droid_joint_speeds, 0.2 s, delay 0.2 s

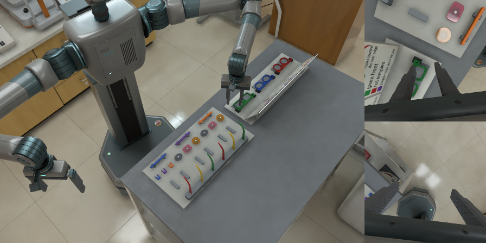R joints 113 73 -99 109 -79 100 -103, 503 -468 266, 0 1 -100, -64 -77 0, 128. L joints 97 66 -112 123 83 -76 10, 479 366 65, 0 0 -100, -73 -69 0, 46. Torso joints 735. Base. Camera 1179 -359 1316, -50 30 -81, 59 80 -7

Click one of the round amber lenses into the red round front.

[0.00, 0.00, 0.00, 0.00, 0.00, 0.00, 0.00, 0.00, -0.07, -0.18, 0.07, 0.04, -0.03, -0.04, 0.94, 0.64, 0.000, 0.000, 0.000, 0.00]
